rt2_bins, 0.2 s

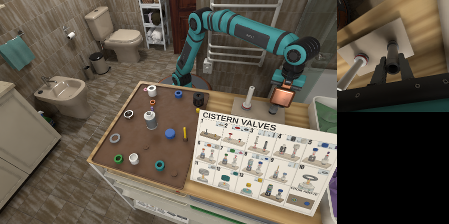R 787 322 126, 0 0 -100, 67 74 0, 25. Base. Camera 1304 -191 737, -67 2 -74, 15 98 -11

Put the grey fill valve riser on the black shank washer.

0 128 128 128 128 128 43 222 128 128 128
